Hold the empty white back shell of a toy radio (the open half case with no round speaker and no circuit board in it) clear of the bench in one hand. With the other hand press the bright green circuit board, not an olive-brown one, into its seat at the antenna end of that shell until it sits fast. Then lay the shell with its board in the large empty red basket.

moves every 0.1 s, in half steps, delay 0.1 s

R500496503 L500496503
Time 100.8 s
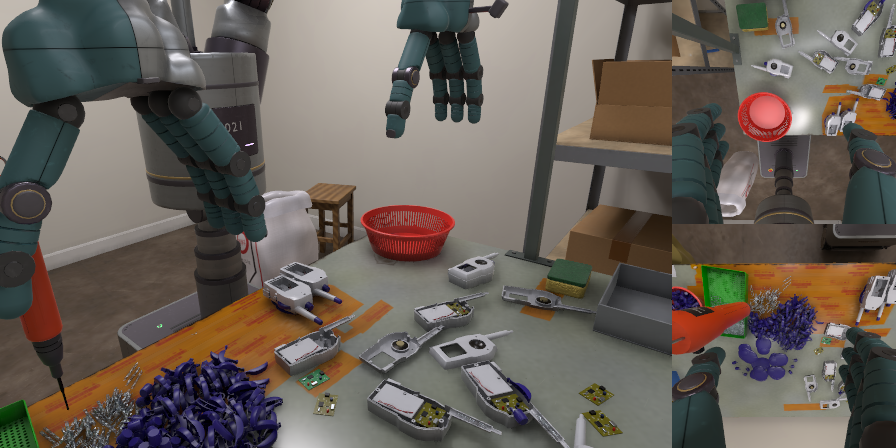C520 R450544353500600500564500577202t500381732i537616735m500616735r463616735e404394435 L544525458500600500435500424202t500620732i537383734m500383734r463383734e499375541

Ri500504499r500504499
Ri500517493r500517493
Ri500527487r500527487 L499498504
Ri500531483r500531483
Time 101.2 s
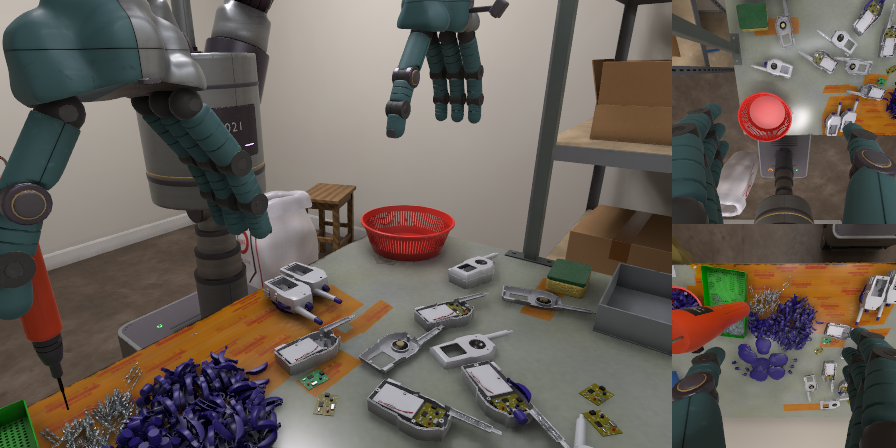C520 R450544353500600500564500577202t500381732i537628731m500616735r463628731e404394435 L544525458500600500435500424202t500620732i537383734m500383734r463383734e499375541

Ri500522486r500522486
Ri500519485r500519485
Ri500513489r500513489
hold
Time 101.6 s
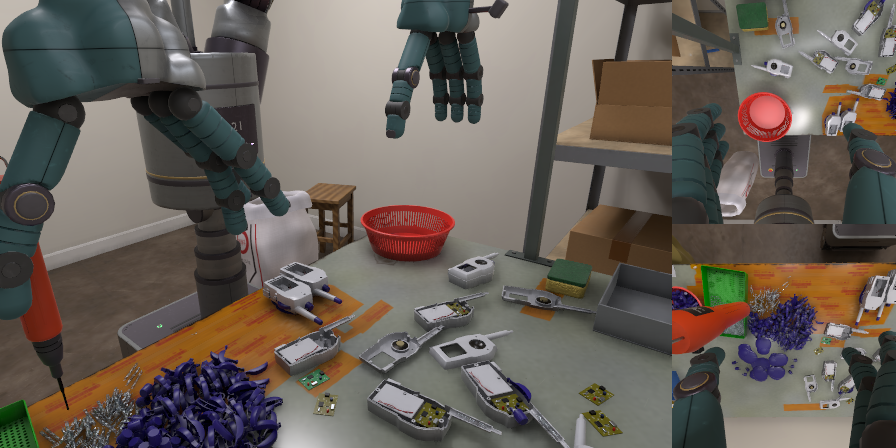C520 R450544353500600500564500577202t500380732i537659711m500616735r463659711e404394435 L544525458500600500435500424202t500620732i537383734m500383734r463383734e499375541

Rt500501500 Lt500499500i500501500m500501500r500501500
R503498508t500506500m500494500 L497500503495500503500t500494500i500506500m500506500r500506500
R510502513500502500500t500511500m500489500 L495504503491500508500t500488500i500512500m500512500r500512500
R520508520t500511500m500489500 L496510505484502513500t500489500i500512500m500512500r500512500
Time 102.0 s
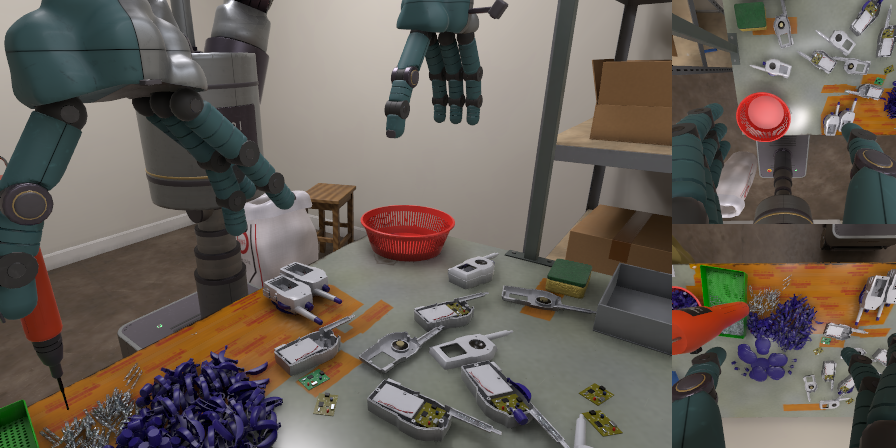C520 R450545354500600500564500577199t500385732i537664707m500612735r463664707e404394435 L544526458499600498435498424199t500615732i537388735m500388735r463388735e500375542

R524512524500504500500t500509499m500489499 L495514503479502519500t500491500i500511500m500511500r500511500
R528514526t500507499m500489499 L493518505477502520500t500493500i500511500m500511500r500511500
R529514528498504499500t500506500m500489500 L490518502476502522500t500494500i500511500m500511500r500511500
R528514529t500507500m500488500 L490516499475502520500t500494500i500511500m500511500r500511500
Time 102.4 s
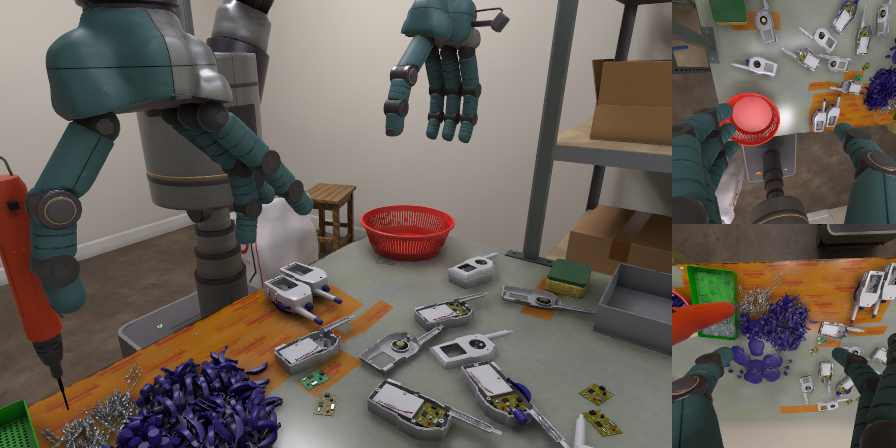C520 R456548358500600500566500575171t500397732i537664707m500596734r463664707e407395436 L542530458487598485435480427171t500603733i537404735m500404735r463404735e510377551

R526516528500504500500t500508500m500487500 L493518502473502522500t500493500i500511500m500511500r500511500
R528514526500504500500t500508500m500488500 L492518503475502523500t500491500i500511500m500511500r500511500
R528514526500504500500t500508500m500488500 L492518503475500523500t500491499i500511500m500511500r500511500
R525514526t500508500m500488500 L492518501475500523500t500491499i500511500m500511500r500511500
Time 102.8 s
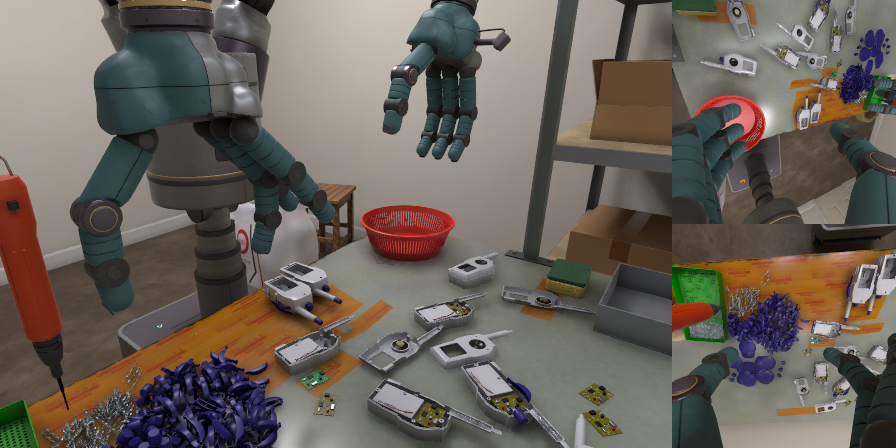C520 R462553363500600500569500573147t500406732i537664707m500581734r463664707e412395437 L539534457472591469438458433148t500594733i537418735m500418735r463418735e524383562

R525514526500502500500t500509500m500488500 L490520502475502523500t500491499i500512500m500512500r500512500
R528514526498504499500t500510499m500495500 L490520502475502523500t500490500i500512500m500512500r500512500
R528514526498504499500t500510499m500495500 L492520501475502523500t500489500i500512500m500512500r500512500
R526514528500504500500t500510500 L492520501475500523500t500488500i500512500m500512500r500512500
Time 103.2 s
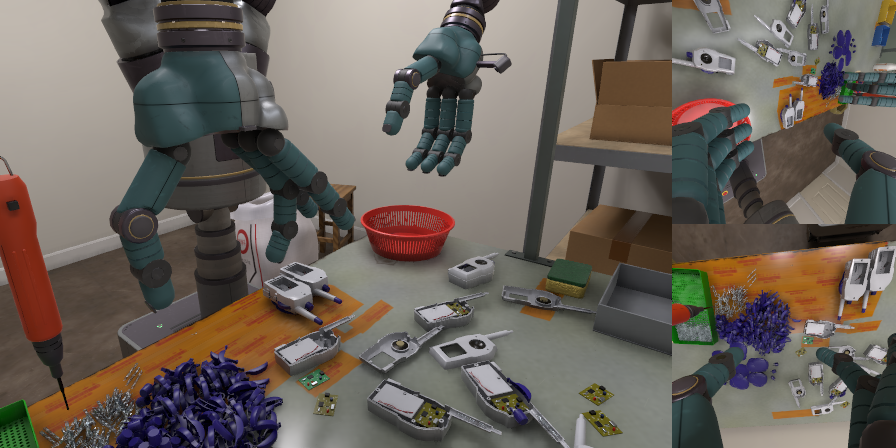C520 R468557368500600500570501571125t500416732i537664707m500569734r463664707e416396438 L537538456458579456445439442122t500583732i537433735m500433735r463433735e537396574

R528514526500504500500t500511500 L489522501475500523500t500488500i500512500m500512500r500512500
R528514526t500511500 L489522501475500523500t500489500i500512500m500512500r500512500
R528514526501502498500t500501500i500499501m500494500r500499501 L490522499475502523500t500489500i500512500m500512500r500512500e543616545
R528514526501504498500t500509500i500493506m500480498r500493506 L490520499476502522500t500488500i500512500m500512500r500512500e537620540
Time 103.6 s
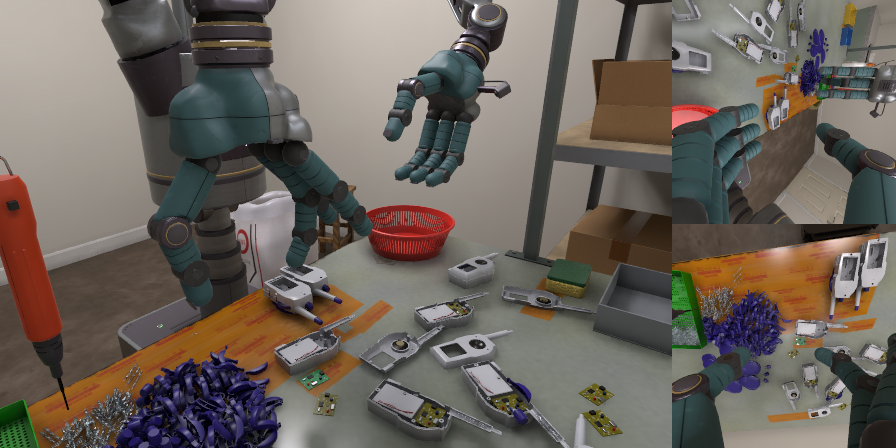C520 R474561374499600500572501569110t500428732i537664707m500566734r463664707e421398440 L534543455446563445456423455094t500570732i537448735m500448735r463448735e548414584

R526514525t500504500i500501500m500501500r500501500 L490522499476502522500t500488500i500513500m500513500r500513500e528620535
R526516528498504499500 L490522499475500523500t500488500i500513500m500513500r500513500e522624524
R528516526498504499500 L490524499476500524500t500488500i500506500m500506500r500506500e513622519
R528516526500504500500 L489522498478500523500t500488500i500506500m500506500r500506500e506624511
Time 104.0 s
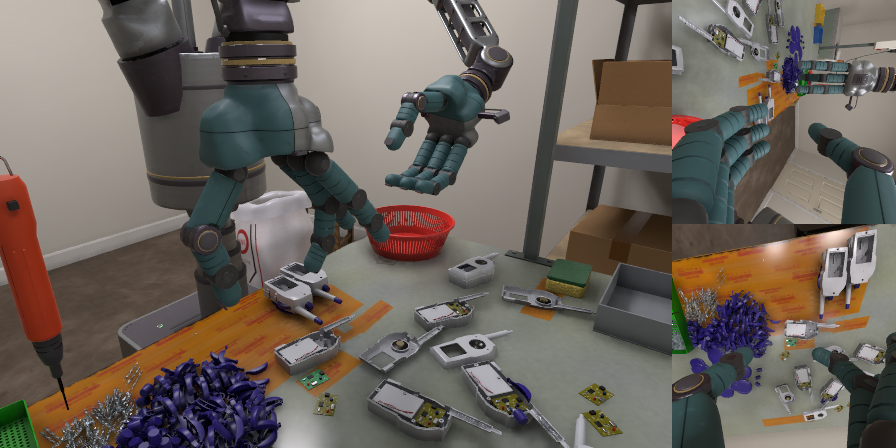C520 R480565379500600500575500567104t500431732i537663707m500564734r463663707e425400441 L532547454436544437468410469064t500556732i537463735m500463735r463463735e554437591

R524516524m500501500 L487522497478500523500t500488500e499624507
R524520524500502500500 L486524498478500523500t500488500e493624496
R521524521500504500500 L486524498476500522500t500497500
R520526520 L487526497476500522500t500494498i500504499m500504499r500504499
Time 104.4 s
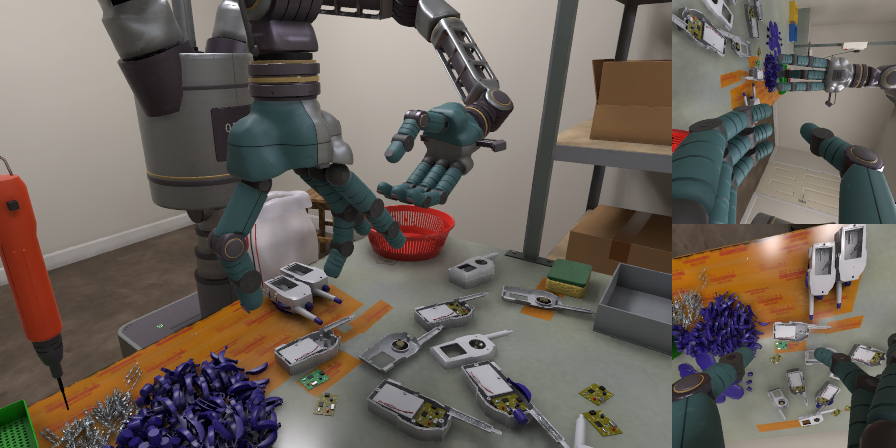C520 R486570384499600500576501565106t500431732i537664707m500566734r463664707e431402443 L530552454429523433484403484047t500542732i537467735m500467735r463467735e554460593

R517528517500502497500 L488532495478500523500t500497500i500500499m500500499r500500499
R512528513 L487536497483500520500t500495500i500499500m500499500r500499500
R505526507 L489536498488500514500
R499520504500500500500 L491528498492500506500t500497499i500501500m500501500r500501500
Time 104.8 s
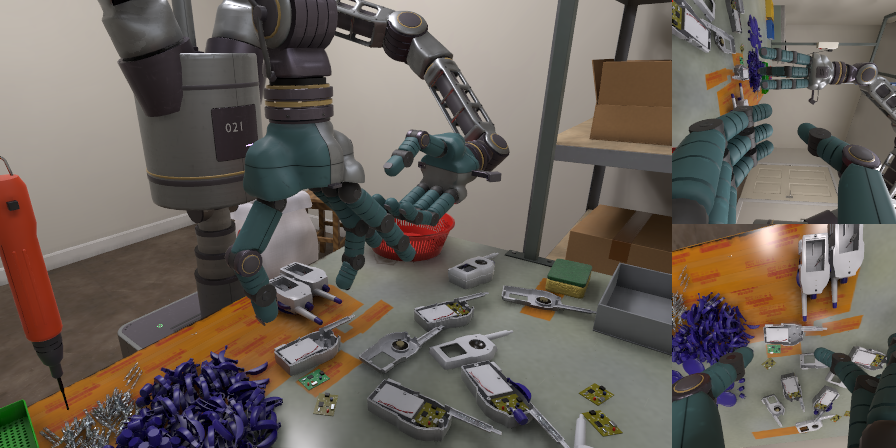C520 R489576386500600500577500564106t500431732i537664707m500566734r463664707e434407443 L528559453427503432498400498042t500538732i537468734m500468734r463468734e549484589

R497514503 L493520499t500489497i500506499m500506499r500506499
R497504500 L497510500t500498500i500501500m500501500r500501500
Lt500501501i500498500m500498500r500498500
R499496502
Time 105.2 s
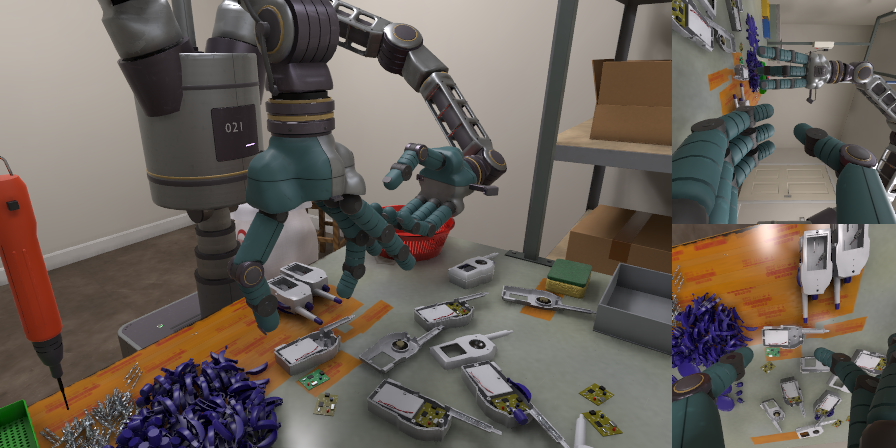C520 R489580386500600500577500564106t500431732i537664707m500566734r463664707e436410442 L527563453427499432500400501034t500532730i537470734m500470734r463470734e545492586

hold
hold
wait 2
R497494503 L497492503
R497492503 L496492505
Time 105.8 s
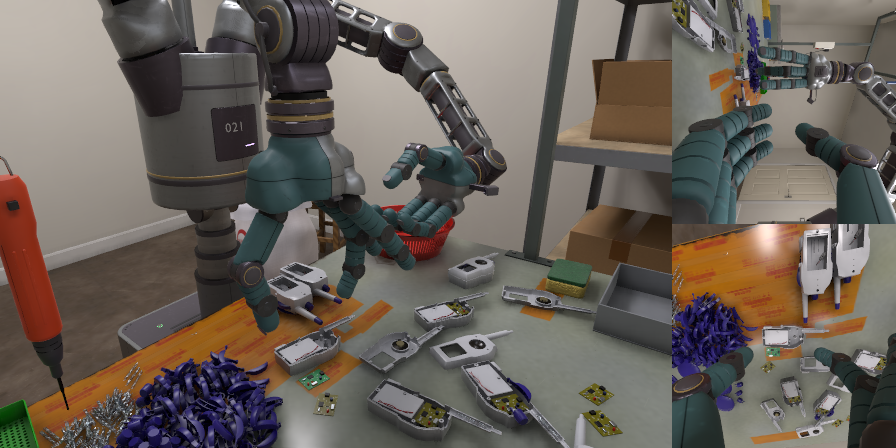C520 R489580386500600500577500564106t500431732i537664707m500566734r463664707e435410442 L527563453427500432500400500039t500535731i537467734m500467734r463467734e545492586

hold
hold
hold
R500510503499500502500
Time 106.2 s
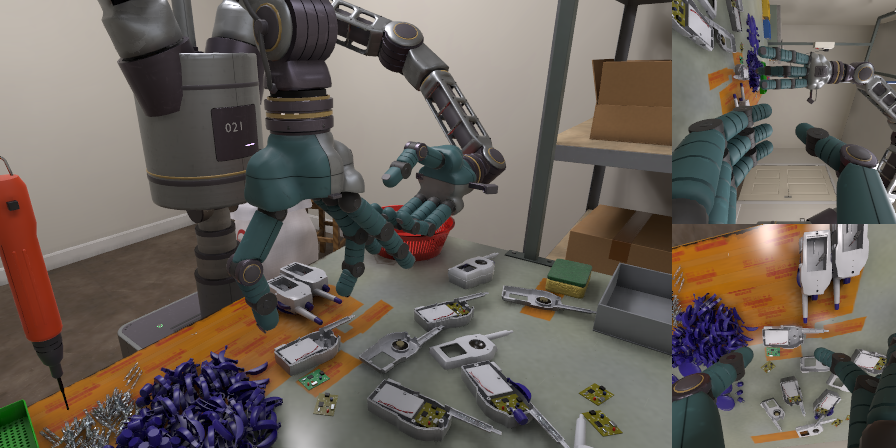C520 R489579387500600500577500564106t500431732i537664707m500566734r463664707e435409442 L527563453427500432500400500039t500535731i537467734m500467734r463467734e546491587

R500524503497498503500
R500540503496498505500
R502546501495498506500
R502550501e538554509
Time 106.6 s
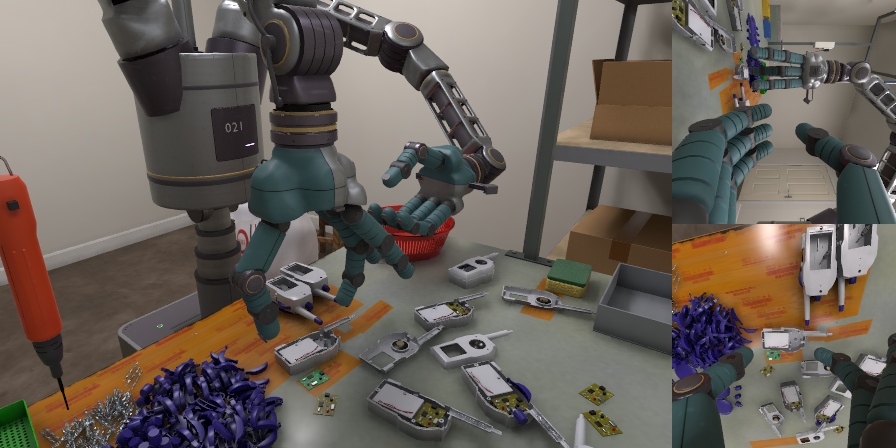C520 R489584387498600499577503564106t500431732i537664707m500566734r463664707e438414443 L527563453427500432500400500039t500535731i537467734m500467734r463467734e546491587

R500548503496498502500e529552504
R497536503e515542497
R497524500
R503508503
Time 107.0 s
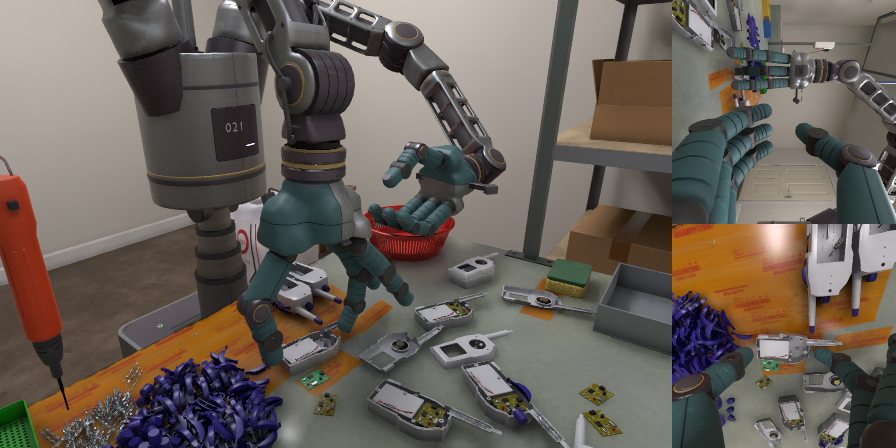C520 R489595387495600497576506565106t500431732i537664707m500566734r463664707e443422443 L527563453427500432500400500039t500535731i537467734m500467734r463467734e546491587

R505500510
R508496512
R508496509
R503498505503500497500
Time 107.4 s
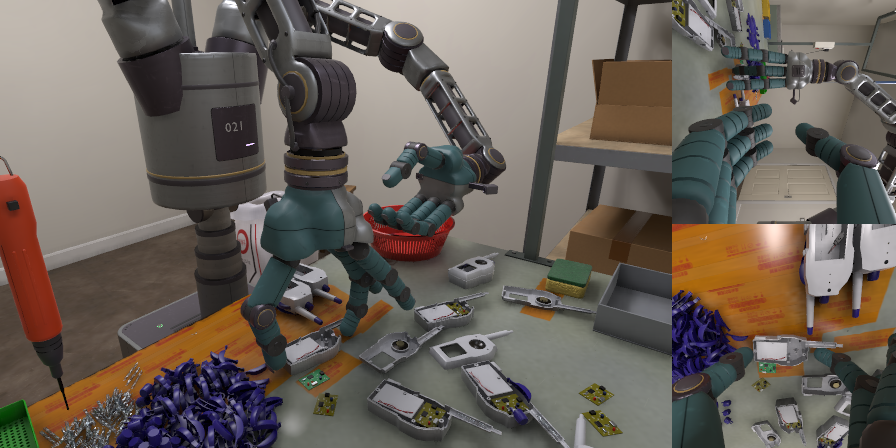C520 R491597388496600496576506565106t500431732i537664707m500566734r463664707e444423444 L527563453427500432500400500039t500535731i537467734m500467734r463467734e546491587

R500500500504500495500
R496502499505502494500
R497502500505500494500
R497498500504500495500 L499496502
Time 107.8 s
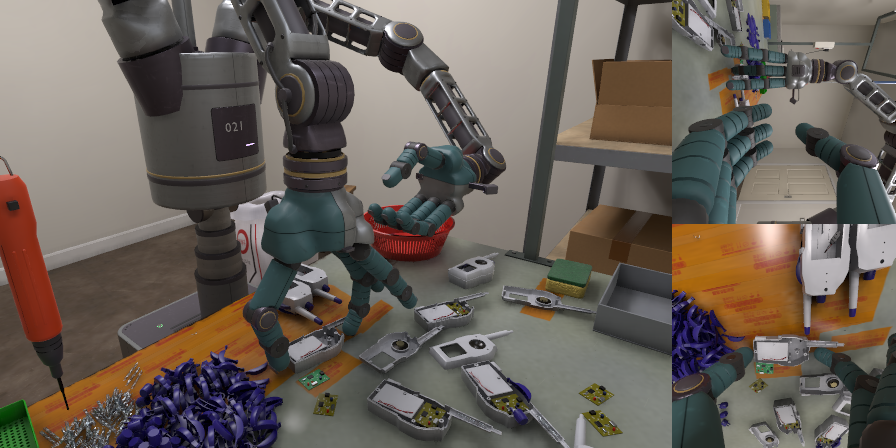C520 R491597388498600499576502565106t500431732i537664707m500566734r463664707e442424442 L527563453427500432500400500039t500535731i537467734m500467734r463467734e546491587

R497496500
hold
hold
Rt500506500m500494500
Rt500511500m500489500
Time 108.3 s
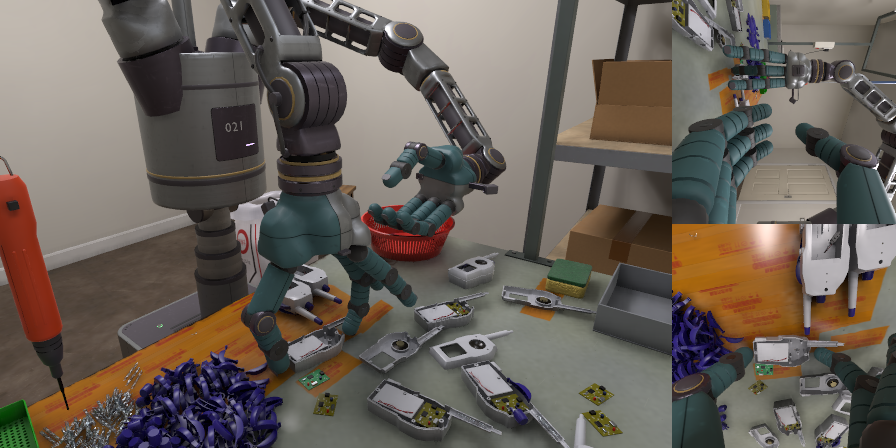C520 R491598388500600501576500565106t500431732i537664707m500566734r463664707e440425440 L527563453427500432500400500039t500535731i537467734m500467734r463467734e546491587

Rt500503500i500499501m500496500r500499501
Rt500501500i500501500m500499500r500501500
Rt500503500i500498502m500494500r500498502
Rt500508499i500493506m500487498r500493506
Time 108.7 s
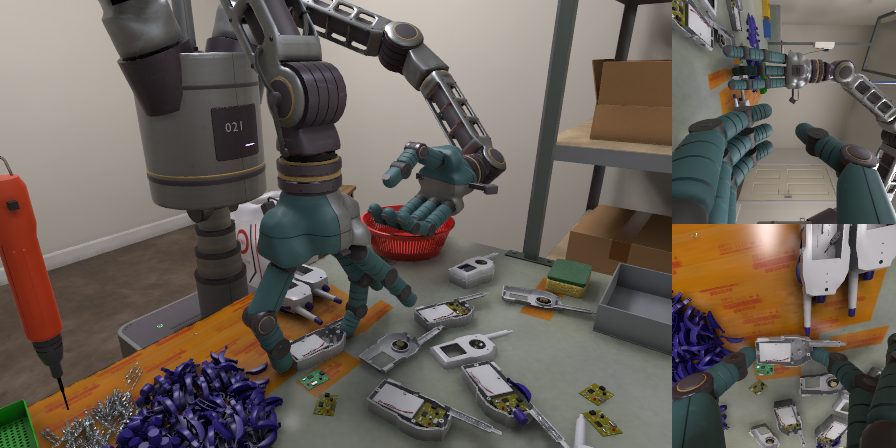C520 R491598388500600501576500565095t500437732i537664706m500560734r463664706e440425440 L527563453427500432500400500039t500535731i537467734m500467734r463467734e546491587

Rt500512499i500488510m500482498r500488510
Ri500489509m500484498r500489509
Rt500512499i500492506m500483498r500492506
Ri500495504r500495504
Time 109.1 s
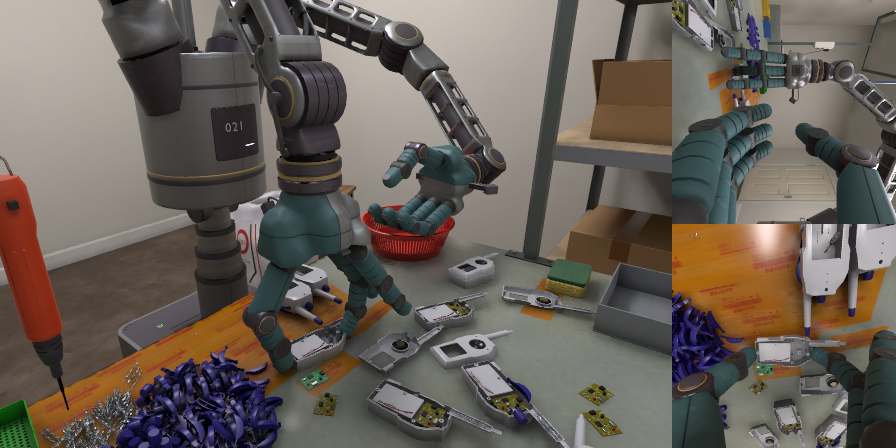C520 R491598388500600501576500565091t500438732i537650719m500558734r463650719e440425440 L527563453427500432500400500039t500535731i537467734m500467734r463467734e546491587

R499498502i500496503r500496503
Ri500496502r500496502
hold
R499482502i500498501r500498501
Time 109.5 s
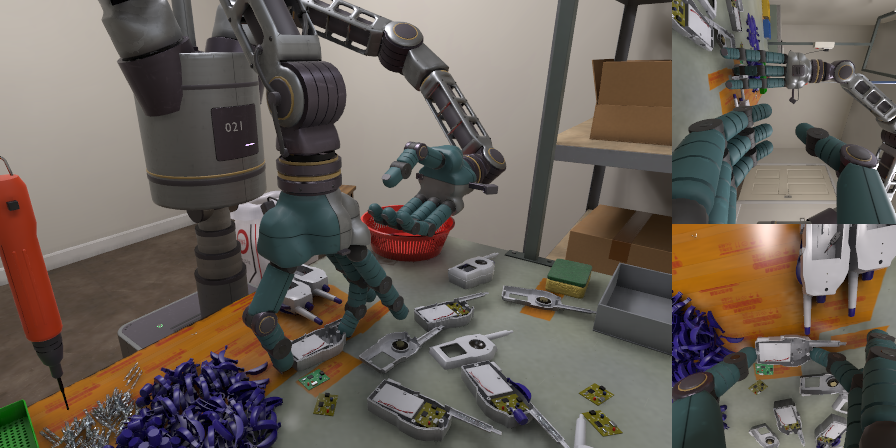C520 R491598388500600501576500565091t500439732i537643724m500558734r463643724e440425440 L527563453427500432500400500039t500535731i537467734m500467734r463467734e546491587

R499454502i500493504r500493504
R501422508500494500500
R503398518500482500500
R508404533500466500500i500495502r500495502
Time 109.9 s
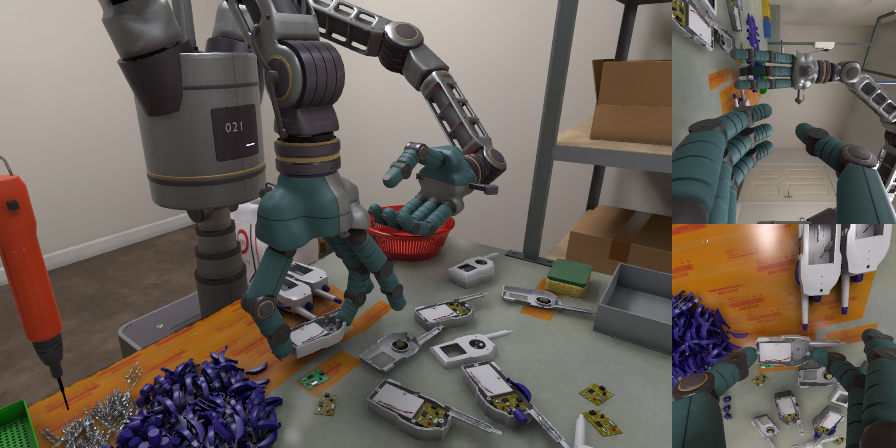C520 R491589389500600500575500566090t500439732i537636727m500557735r463636727e438417441 L527563453427500432500400500039t500535731i537467734m500467734r463467734e546491587

R511434549502450501500
R514462560502438504500i500495502r500495502
R514472560500436503500i500494502r500494502
R516470561502436501500e501480511
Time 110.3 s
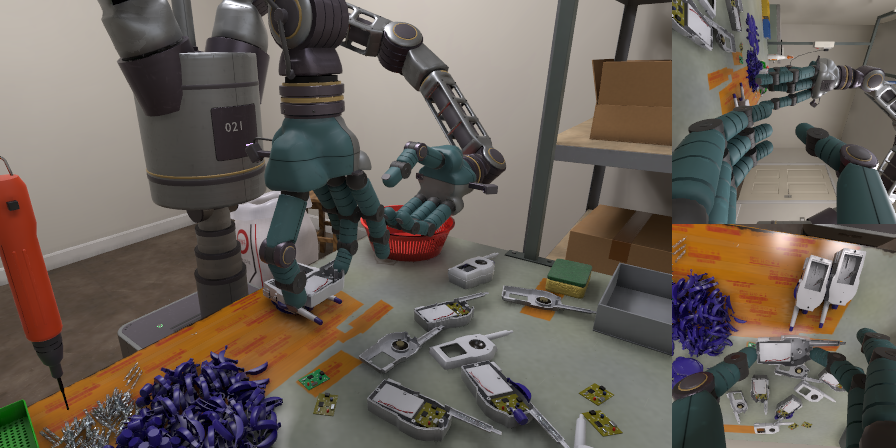C520 R493575398500600500548500588090t500439732i537631730m500557735r463631730e435403445 L527563453427500432500400500039t500535731i537467734m500467734r463467734e545491586

R513470561502436501500i500496502r500496502
R516468561502436501500
R514470560502438501500
R514470560504438501500
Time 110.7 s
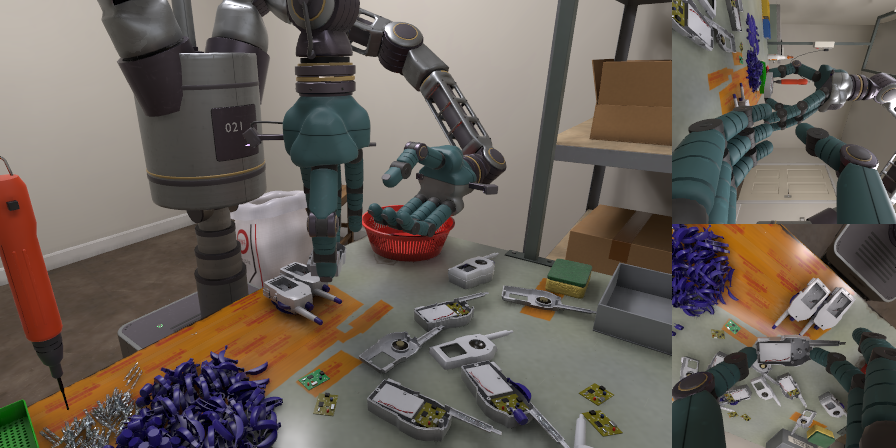C520 R497569410500600499501501600090t500439732i537625732m500557735r463625732e434396448 L527563453427500432500400500039t500535731i537467734m500467734r463467734e546491586

R514472560504438501500
R513472559503438500500
R514472560502438501500
R511472557502442501500
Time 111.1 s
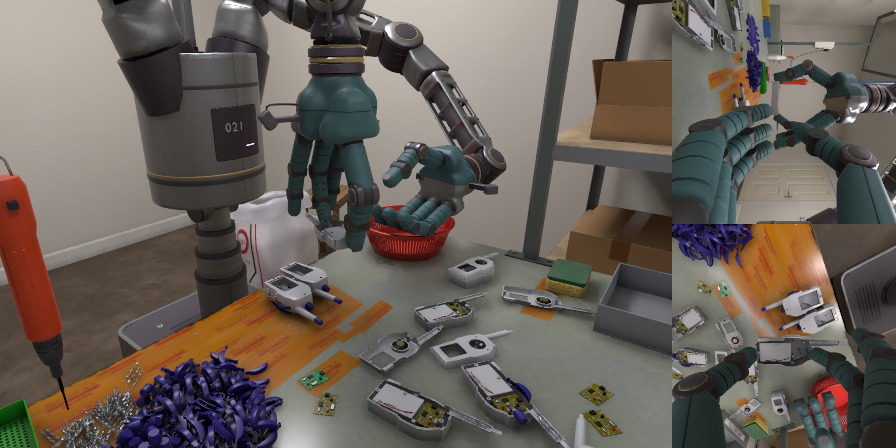C520 R501563423499600499454500589090t500439732i537625732m500557735r463625732e432391450 L527563453427500432500400500039t500535731i537467734m500467734r463467734e546491586

R512474550503450500500
R507480538503462500500
R503488527503474500500
R503492515503486500500e506506500
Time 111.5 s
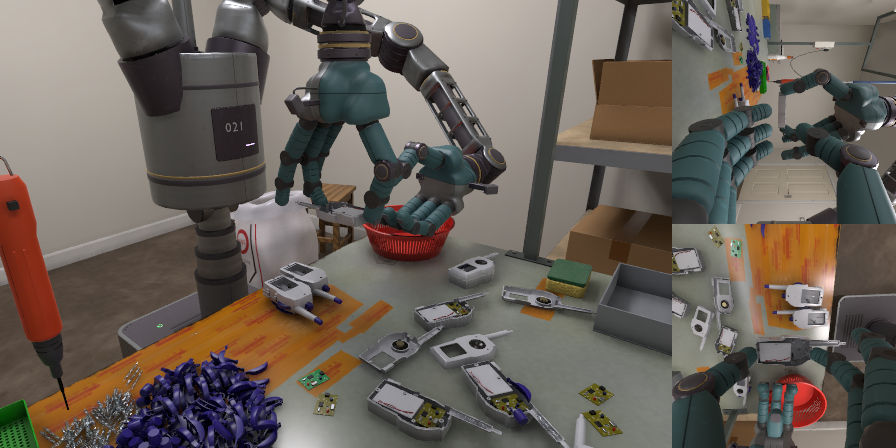C520 R503559433499600499423500564090t500439732i537625732m500557735r463625732e430388451 L527563453427500432500400500039t500535731i537467734m500467734r463467734e546491586

Re508508499
hold
R499496502
hold
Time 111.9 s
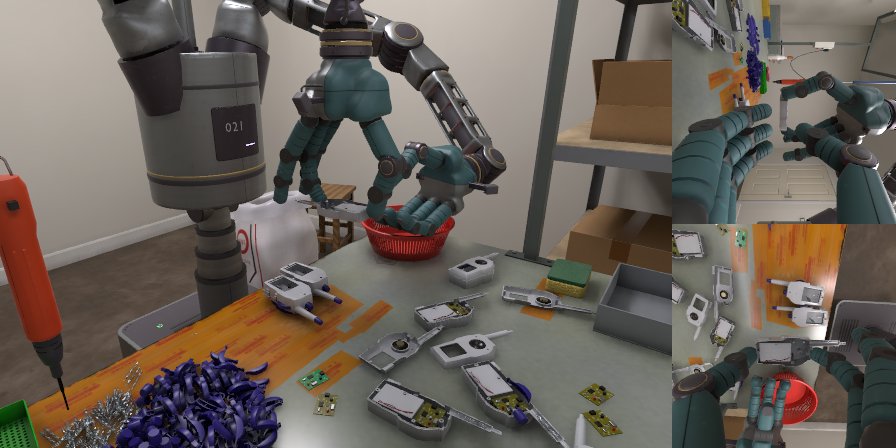C520 R504558435499600500419499559090t500439732i537625732m500557735r463625732e431387452 L527563453427500432500400500039t500535731i537467734m500467734r463467734e546491586

R499496502500500500500 L490496494i500499500m500499500r500499500
L474496478t500494499i500503500m500503500r500503500
L457496461t500499500i500502500m500502500r500502500
L444498449500500497500t500496499
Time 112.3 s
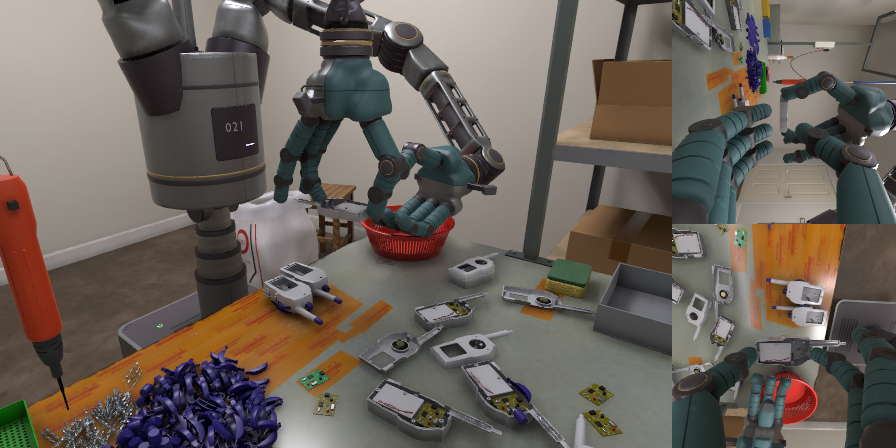C520 R504558435498600500419499559090t500439732i537625732m500557735r463625732e431387452 L525563451427500432500400500038t500534731i537468734m500468734r463468734e545491585

L438498444t500487496i500507498m500507498r500507498
L435498441t500499500i500501500m500501500r500501500
L442498450t500492498i500505499m500505499r500505499
L455498464t500506502i500499501m500499501r500499501e489510480
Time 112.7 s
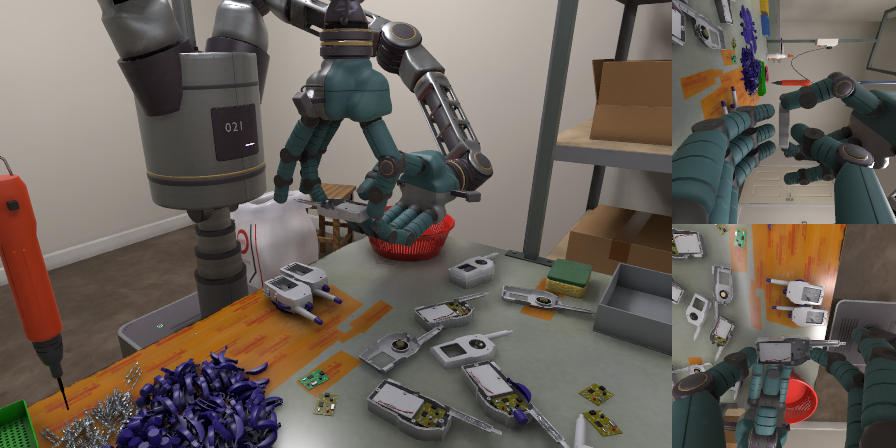C520 R504558435499600500419499559090t500439732i537625732m500557735r463625732e431387452 L513563439426500432499400501025t500526729i537473733m500473733r463473733e543492578

L477496480501498498500t500505502e494508489
L492496493i500498501m500498501r500498501
L499496502
hold
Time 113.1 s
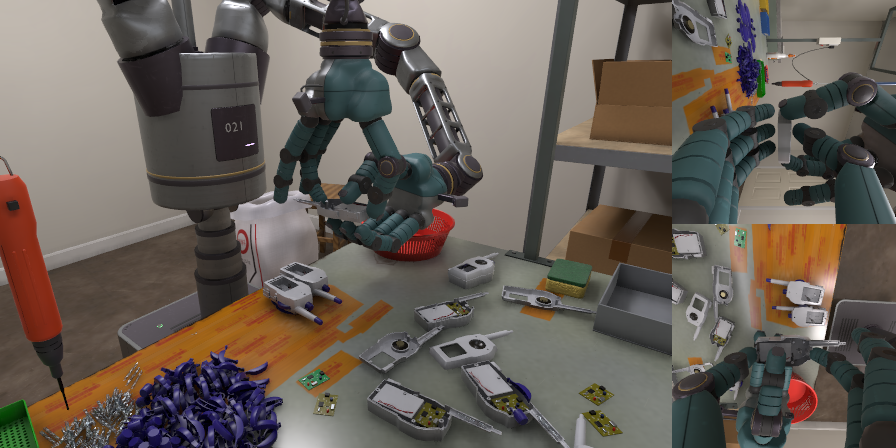C520 R504558435499600500419499559090t500439732i537625732m500557735r463625732e431387452 L507563433427501432499400501030t500530731i537472734m500472734r463472734e542493576

hold
Lt500496500i500504500m500504500r500504500
hold
Lt500496500i500505500m500505500r500505500
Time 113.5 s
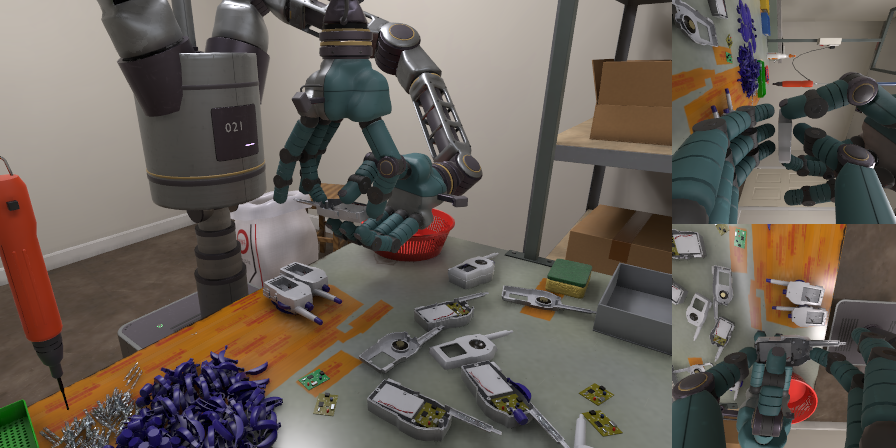C520 R504558435499600500420499559090t500439732i537625732m500557735r463625732e431387452 L506563433427501432498400500030t500530732i537472734m500472734r463472734e542492576

Lt500496500i500504500m500504500r500504500
Lt500496500i500504500m500504500r500504500
Lt500496500i500505500m500505500r500505500
Lt500496500i500505500m500505500r500505500
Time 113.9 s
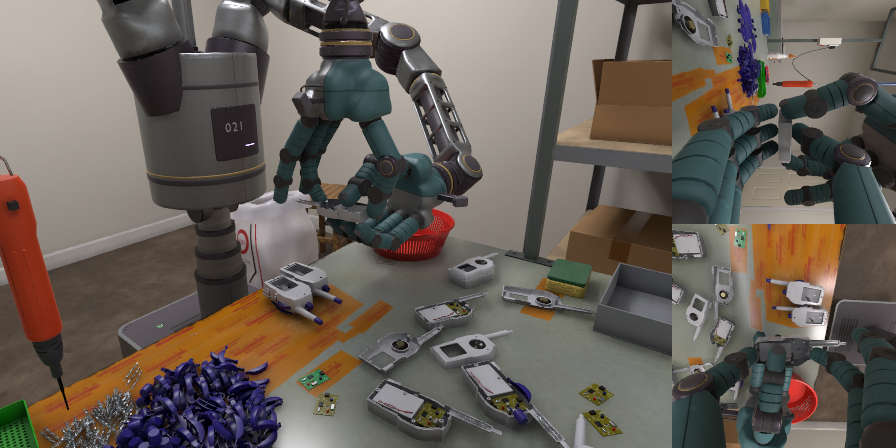C520 R504558435499600500420499559090t500439732i537625732m500557735r463625732e431387452 L507563433427501432498400500019t500525731i537478734m500478734r463478734e542492576

Lt500501500i500505500m500505500r500500501
Li500499500m500505500r500499500
Lm500505500
Lm500505500
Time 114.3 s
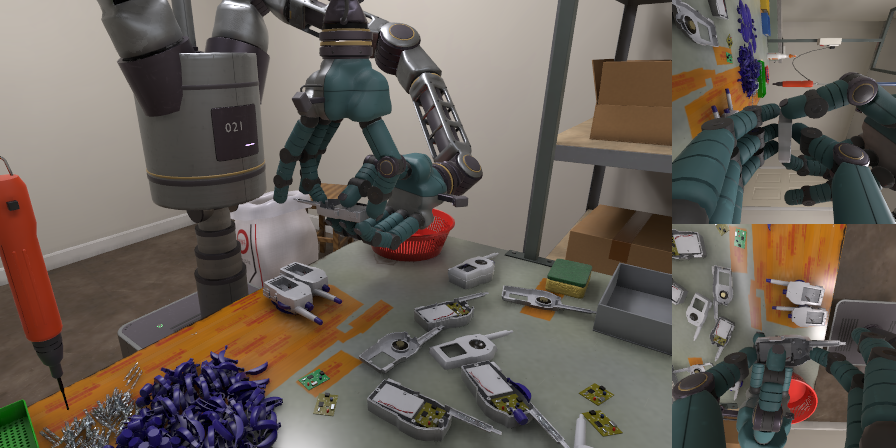C520 R504558435499600500420499559090t500439732i537625732m500557735r463625732e431387452 L507563433427501432498400500013t500525732i537481735m500484734r463479735e542492576

Lm500505500
Lt500496499i500503499m500501499r500503499
hold
Lt500495498i500504499m500501499r500504499
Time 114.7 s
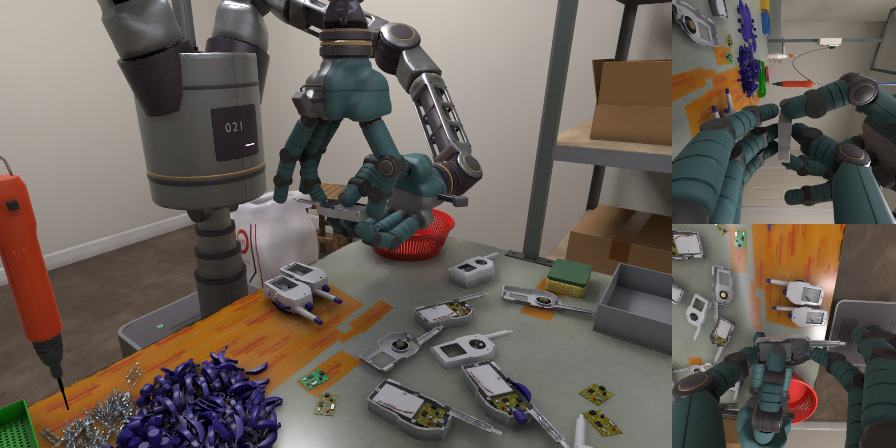C520 R504558435499600500420499559090t500439732i537625732m500557735r463625732e431387452 L507563433427501432498400500009t500525732i537480735m500488735r463479735e542492576

Lt500495498
Lt500495498m500502499r500504499
Lt500494498i500503499m500502499
Li500504499
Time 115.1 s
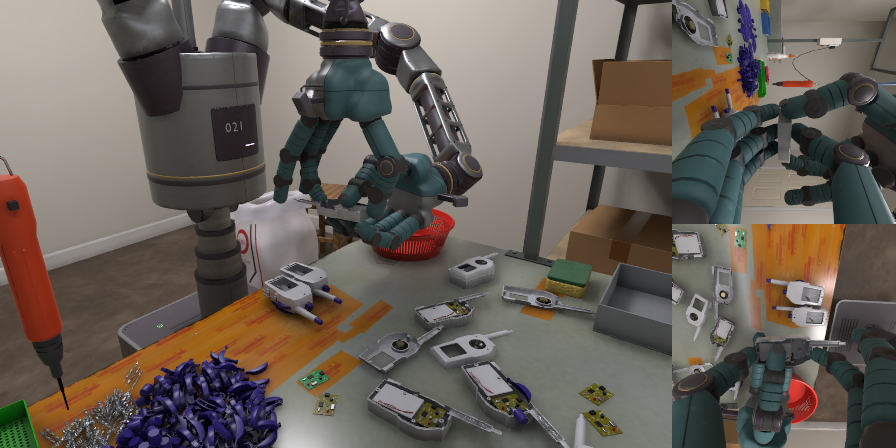C520 R504558435498600500419499559090t500439732i537625732m500557735r463625732e431387452 L507563433427501432498400500006t500523731i537482734m500489733r463481735e542492576

Lt500493498r500505499
Lt500492497r500505498
Rt500508499m500487498 Lt500491497i500505498m500502500r500506498
Rt500503500m500496500 Li500506498
Rt500499500m500501500 Lt500490497m500503500r500507498
Rt500499500m500501500 Lt500489496i500506498m500503499r500507497
Rt500498500m500502500 Lt500488496i500507498m500503499r500508497
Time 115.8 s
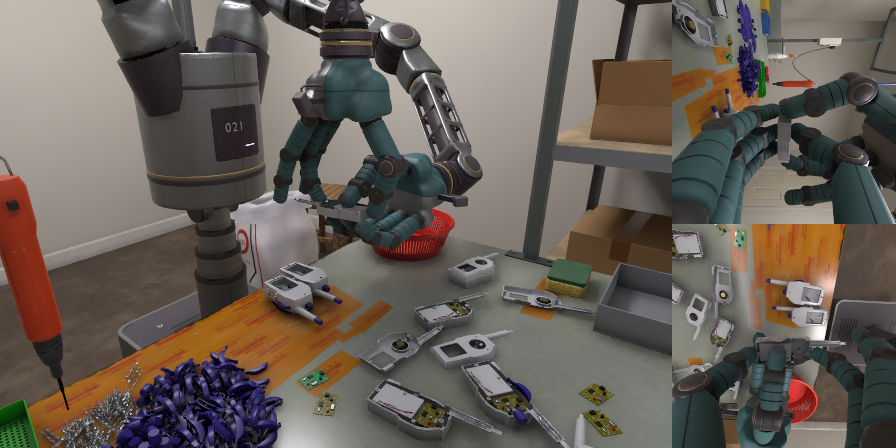C520 R504558435498600500419499559092t500438732i537625732m500559735r463625732e431387452 L507563433427501432498400500005t500523731i537482734m500490734r463481735e542492576

Rt500498500m500502500 Lm500503499r500509497
Rt500484500i500538476m500495499r500538476 Lt500487495i500508497r500510497
Rt500489500i500530482m500488498r500530482
Rt500496500i500510494m500482497r500510494 Lt500487494i500510496m500504498r500510496
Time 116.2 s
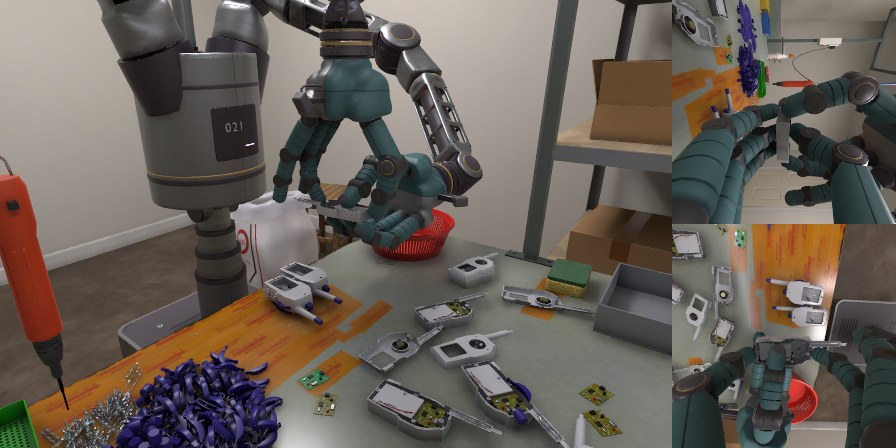C520 R504558435498600500420499559098t500433732i537635727m500559735r463635727e431387452 L507563433427501432498400500004t500522731i537481735m500490734r463481735e542492576

Ri500492506r500492506
Rt500503500i500489507r500489507 Lt500485494i500511496r500511496
Rt500504499i500516487m500515501r500516487
Rt500502499i500516487m500520501r500516487
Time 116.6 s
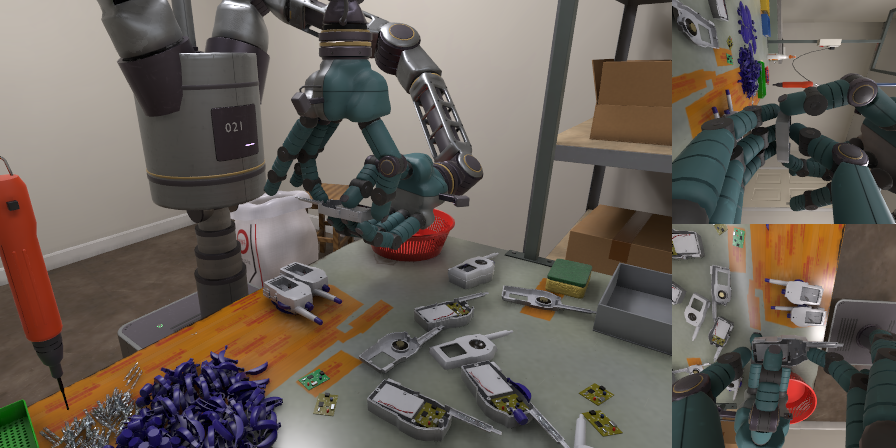C520 R503558436498600500420498559096t500428732i537645722m500552733r463645722e431387452 L507563433427501432498400500003t500522731i537481735m500490733r463481735e542492576

Ri500517487m500520501r500517487 Lt500483493i500512495m500505498r500512495
Rt500499500m500507500
Rm500498500
Lt500482493i500513495m500506498r500513495
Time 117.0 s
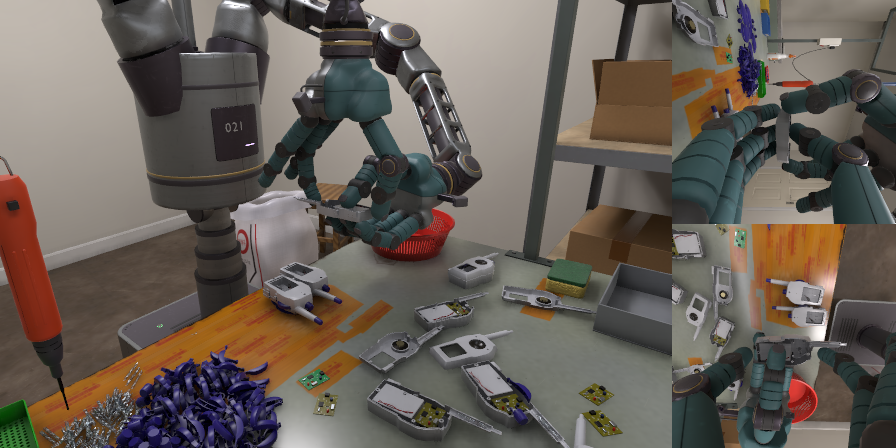C520 R504558435498600500420499559114t500430732i537664707m500572735r463664707e431387452 L507563433427501432498400500003t500522731i537482735m500490733r463481735e542492576

R499492502m500497500 Lt500481492
R499486502
R500474503 Lt500480491i500514494r500514494
R499460502
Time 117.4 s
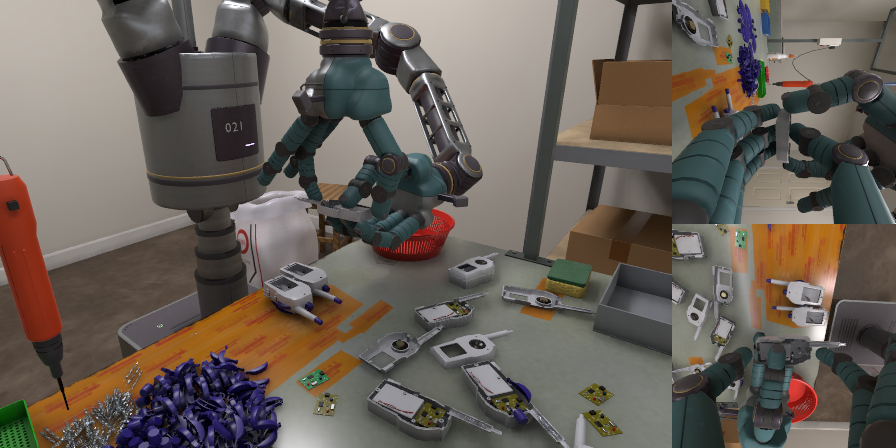C520 R504557435499600500419499559111t500429732i537664706m500569735r463664706e430387452 L507563433427501432498400500003t500522731i537482735m500491733r463481735e542492576

R499450502 Lt500478491i500515494m500507497r500515494
R497450503
R497466503
L499498502t500477490i500516493m500508497r500516493
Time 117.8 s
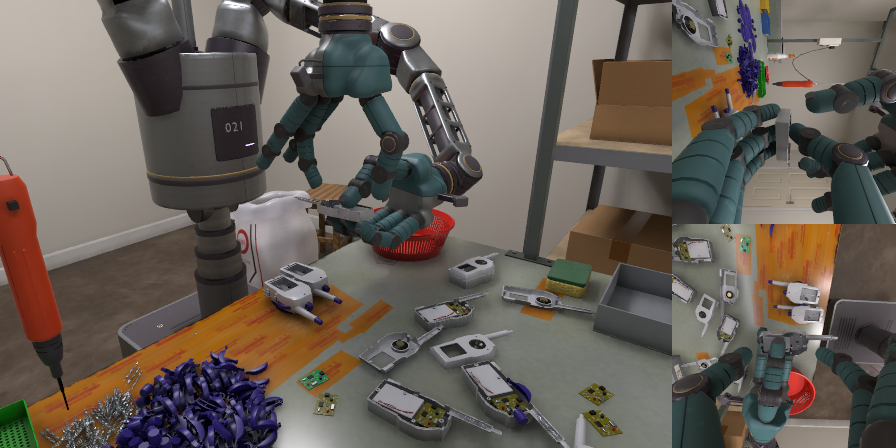C520 R504548435499600500420499559111t500429732i537664706m500569735r463664706e426381453 L507563433427501432498400500003t500521731i537482735m500491733r463481735e542492576

L499498502
hold
R499494502t500503500m500497500
R498478499t500509500m500492500 L499496502501500498500
